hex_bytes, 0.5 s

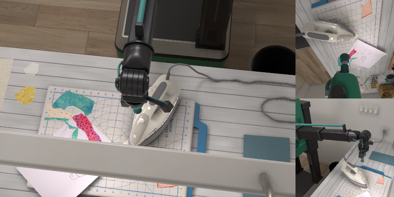R -72 1326 509, 0 100 0, -12 0 -99, 40. Camera 1572, -3 92 38, 100 3 0

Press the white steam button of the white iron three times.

done
